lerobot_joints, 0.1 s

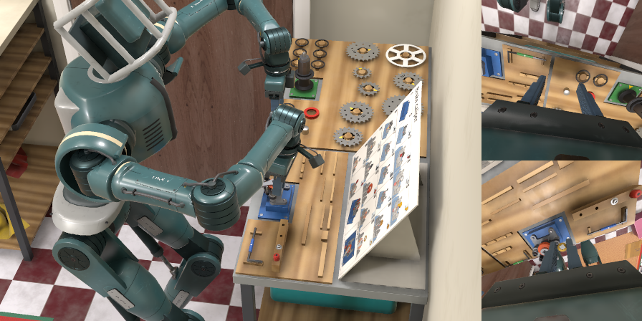R joints 98 24 -95 98 -76 89 -97, 419 -53 102, -12 1 -99, -17 -99 1, 18. L joints 99 60 -91 122 -83 93 -119, 376 232 112, 0 -1 -100, 1 100 -1, 61. Torso joints 363. Base. Camera 630 -1411 1428, -16 73 -67, 98 17 -5
{"right_j1.pos": 98.0, "right_j2.pos": 24.0, "right_j3.pos": -94.6, "right_j4.pos": 97.8, "right_j5.pos": -76.1, "right_j6.pos": 89.2, "right_j7.pos": -97.0, "right_grip.pos": 16, "left_j1.pos": 98.5, "left_j2.pos": 60.4, "left_j3.pos": -91.4, "left_j4.pos": 122.2, "left_j5.pos": -82.9, "left_j6.pos": 92.7, "left_j7.pos": -118.6, "left_grip.pos": 55, "t1.pos": 363.0, "forward.pos": 0.0, "left.pos": 0.0, "turn_left.pos": 0.0}

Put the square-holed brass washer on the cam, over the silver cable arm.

{"right_j1.pos": 96.4, "right_j2.pos": 18.0, "right_j3.pos": -93.8, "right_j4.pos": 94.7, "right_j5.pos": -75.6, "right_j6.pos": 88.6, "right_j7.pos": -97.7, "right_grip.pos": 14, "left_j1.pos": 98.5, "left_j2.pos": 60.3, "left_j3.pos": -91.3, "left_j4.pos": 122.2, "left_j5.pos": -82.8, "left_j6.pos": 92.7, "left_j7.pos": -118.6, "left_grip.pos": 55, "t1.pos": 363.0, "forward.pos": 0.0, "left.pos": 0.0, "turn_left.pos": 0.0}
